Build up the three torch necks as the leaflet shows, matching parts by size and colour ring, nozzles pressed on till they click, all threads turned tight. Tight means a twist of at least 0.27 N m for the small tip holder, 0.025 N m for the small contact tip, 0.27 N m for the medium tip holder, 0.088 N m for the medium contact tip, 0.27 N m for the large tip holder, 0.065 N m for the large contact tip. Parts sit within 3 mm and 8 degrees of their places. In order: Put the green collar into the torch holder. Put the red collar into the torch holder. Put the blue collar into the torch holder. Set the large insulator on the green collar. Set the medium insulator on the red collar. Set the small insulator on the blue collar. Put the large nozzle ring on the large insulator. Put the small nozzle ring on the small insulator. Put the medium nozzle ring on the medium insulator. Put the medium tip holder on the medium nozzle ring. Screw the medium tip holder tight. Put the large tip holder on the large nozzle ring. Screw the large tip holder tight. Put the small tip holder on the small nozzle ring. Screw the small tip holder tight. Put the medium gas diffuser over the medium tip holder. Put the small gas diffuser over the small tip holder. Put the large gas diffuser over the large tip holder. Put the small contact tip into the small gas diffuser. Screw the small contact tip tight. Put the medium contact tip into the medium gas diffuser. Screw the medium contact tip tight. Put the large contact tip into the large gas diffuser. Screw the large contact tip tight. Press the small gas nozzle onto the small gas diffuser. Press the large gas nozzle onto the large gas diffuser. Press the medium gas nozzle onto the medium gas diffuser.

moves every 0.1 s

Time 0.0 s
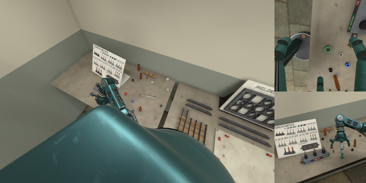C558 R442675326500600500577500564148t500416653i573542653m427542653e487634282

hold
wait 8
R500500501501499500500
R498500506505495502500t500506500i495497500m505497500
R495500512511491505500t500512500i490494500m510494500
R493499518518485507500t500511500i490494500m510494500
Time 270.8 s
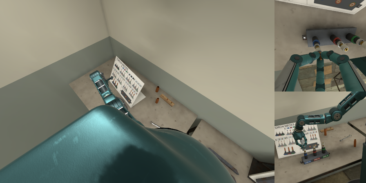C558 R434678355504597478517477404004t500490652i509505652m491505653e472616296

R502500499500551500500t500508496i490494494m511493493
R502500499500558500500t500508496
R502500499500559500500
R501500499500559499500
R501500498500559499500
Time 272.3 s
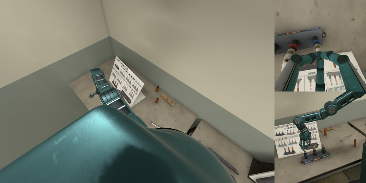C558 R434678354500597523498477597002t500491651i508505652m492505652e468603304

R499500501500559501500
R499500501500559500500
R499500502500559500500
R499500502500559501500
R500500502501559501500
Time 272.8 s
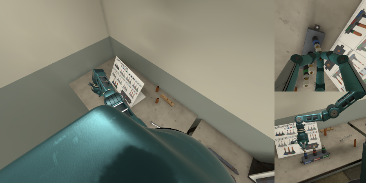C558 R434678354520597510586478545002t500491651i508505652m492505652e472610301

R500500502501559500500
R500500502501559500500
R501500502500559500500
R501500502500555500500m510493494
R501500501501546500500m510493494
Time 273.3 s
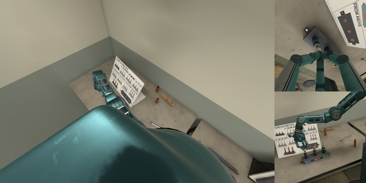C558 R434678355520597488585477453002t500491651i508505652m492505652e473615298

R501500500501528500500m510493493
R500500500m510492493
Rm510492493
Rm510493494
Rt500505497i494496496m508494495
Rt500502500i498499499m503498499
R500500500500498500500t500499500i501500500m499500500
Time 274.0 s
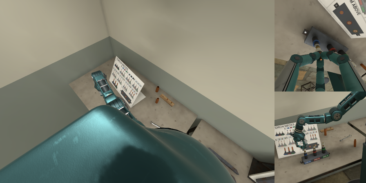C558 R434678355516597485572478434003t500490652i509505652m492505652e473616296

R500500500500493500500t500499500m499501500
R500500499500485500500t500498500i501501500m498501500
R501500499500468499500t500497500i502501500
R500500498499451499500
R499500498499443499500
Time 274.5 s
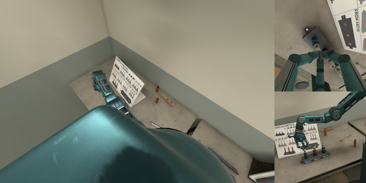C558 R434678354523597494593476473009t500487652i511506652m489506653e473615298

R500500498500441499500m498501500
R501500498500441500500i501501500
R501499499499441500500t500499500
R501499499499441500500
R501500499500441500500
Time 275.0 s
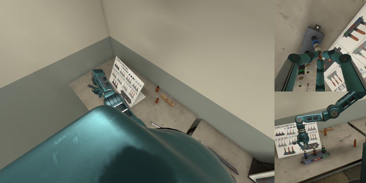C558 R434678354517597518565475572012t500486652i512507652m488507653e471610301

R501500499500441500500t500499501
R501499500500441500500
R502499500499441500500
R502500500499441499500
R501500500500441499500
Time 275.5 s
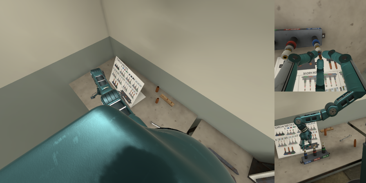C558 R435678354491597523465476590013t500485653i513507652m487507653e469605303

R501499500500441500500
R501500500500441500500
R500500501500441500500
R500500501500441500500
R500500501500441499500
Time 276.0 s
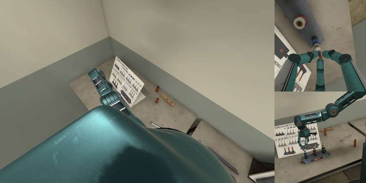C558 R434678355476597505405475520013t500485653i513507652m487507653e468607301

R499500501501441499500
R499500501501441500500
R499500501500441500500
R499500501500442500500
R499500501500442500500
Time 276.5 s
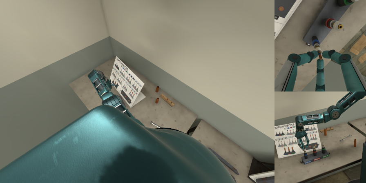C558 R434678355487597479448475418013t500485653i513507652m487507653e470612298

R499500500500442500500t500504500i498499500m503498500
R499499500501446501500t500506500i496498500m505497500
R499500500501453501500t500506500
R500501500500470500500t500506499i496498500m505497499
R500500500500487500500t500502499i499500500m502499499
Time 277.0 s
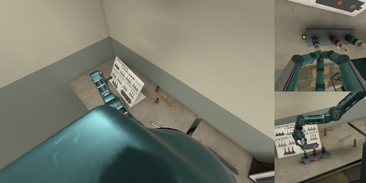C558 R434678355508597477531476408005t500490653i510506653m491505653e472615297

R501500500500503500500t500504497i495497497m506497496
R502500499500516500500t500507496i491495494m510494494
R502500499500535500500t500509495i489494493m513493492
R502500499500551500500m512493493
R502500499500558500500
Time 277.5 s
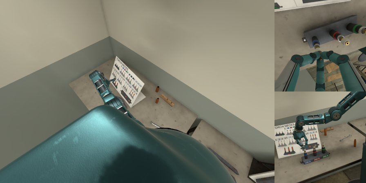C559 R434678355497597476488476404002t500491652i509505652m492505652e471614297

R502499498500559500500
R502499498500559500500
R501500498500559500500
R501499498500559500500
R500499498499559500500
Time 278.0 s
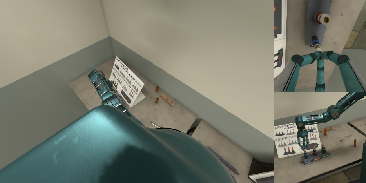C558 R435678354476597493408475468002t500491652i509505652m492505652e469611299

R499500498499559500500
R499500498499559500500
R499499498500559500500
R498499499500559500500
R498500499499559500500
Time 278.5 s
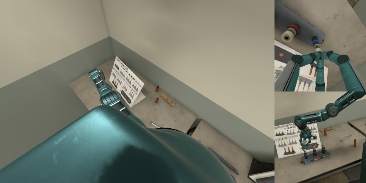C558 R434678354481597516424475560002t500491652i509505652m492505652e468606302

R498499500500559500500
R498499500500559501500
R498500501500559501500
R498500501500559501500
R499500502500559500500
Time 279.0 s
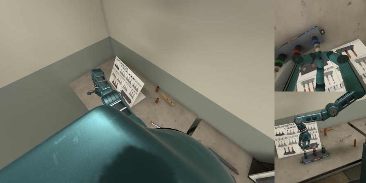C558 R434678354508597523530475592002t500491652i508505652m492505652e470608302

R499500502500559500500
R499500502500559500500
R500500502501559501500
R500500502501559501500
R501500502501559500500
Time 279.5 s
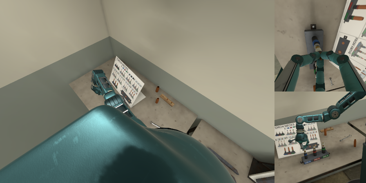C558 R434678354524597503596476514002t500491652i509505652m492505652e472613299

R501500502500558500500
R501500502500554500500
R502500501501547500500
R501500501501528500500
hold
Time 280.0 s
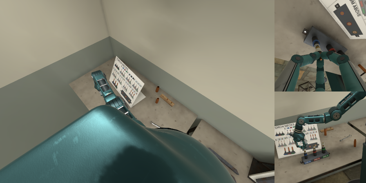C558 R434678355517597484572476435002t500491652i508505652m492505653e473615297

R501499500500501499500
hold
hold
Rt500506497i493496496m509494495
R501500500500498500500t500502499i497499499m503498498
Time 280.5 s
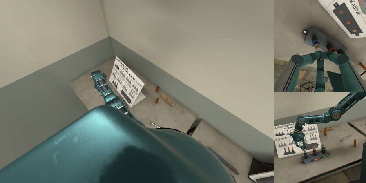C558 R434678355518597484571476434002t500491652i509505652m492505653e473615297

R501500499500493500500t500499500i501500500m499500500
R500500499500486500500t500499500i501501500m499501500
R500500499500468500500t500498500i502501500m499501500
R500500498500450500500t500498500i502501500m498501500
R500500498500442500500t500497500i502501500m498501500
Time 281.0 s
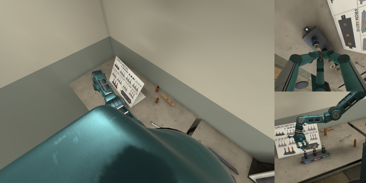C558 R434678354524597494593475474008t500488653i511506652m490506653e473615298

R500500498499441500500
R500500498499441500500m498501500
R501500498499441500500
R501500499500441500500
R501499499500442501500t500499500i501501501
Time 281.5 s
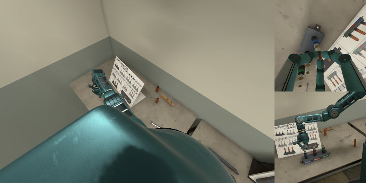C558 R434678354519597516572475564012t500486653i512507652m487507653e471610301

R501499499499441500500i501501500
R502500499499441499500
R501499500500441500500
R501500500500441500500
R501499500500441500500
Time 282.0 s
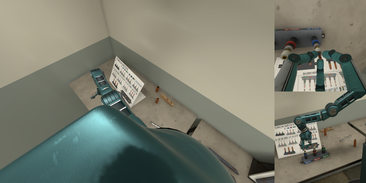C558 R434678354491597523465475590013t500485653i513507652m487507653e469606302

R501499500500442499500
R501500501500442499500
R501500501500441500500
R500500501500441500500
R500500501500441499500
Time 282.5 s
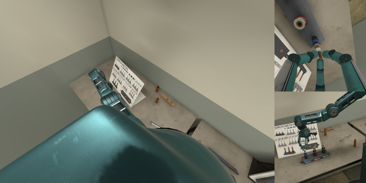C558 R435678354475597505405475520013t500485653i513507652m487507653e469608301

R499500501500441499500
R499500501500441500500
R499500501501441500500
R499500500501441500500
R499500500500441500500
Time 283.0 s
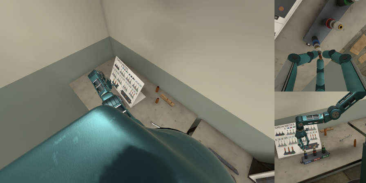C558 R434678355487597479449476418013t500485653i513507652m487507653e470613298

R499500500500442500500t500503500i498499500m503498499
R499500501500447501500t500505500i496498500m505497499
R499500500501454501500t500505500
R500500500501470500500t500505500i496498500m504498500
R500500500500487500500t500501500i496498500m502499500
